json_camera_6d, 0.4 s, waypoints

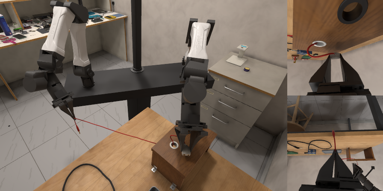R -297 96 684, 52 85 5, 75 -49 44, 1. L 139 174 526, -6 99 -10, 100 5 -4, 25. Camera 622, 1 -76 -65
{"right": {"position": [-0.297, 0.096, 0.684], "rotation": [-0.404, 0.190, 0.895, 0.751, -0.489, 0.443], "gripper": 0.001}, "left": {"position": [0.139, 0.174, 0.526], "rotation": [0.030, 0.101, 0.994, 0.998, 0.055, -0.035], "gripper": 0.025}}

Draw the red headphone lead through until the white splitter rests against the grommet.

{"right": {"position": [-0.299, 0.097, 0.683], "rotation": [-0.401, 0.186, 0.897, 0.754, -0.490, 0.439], "gripper": 0.000}, "left": {"position": [0.139, 0.174, 0.527], "rotation": [0.030, 0.101, 0.994, 0.998, 0.055, -0.035], "gripper": 0.024}}
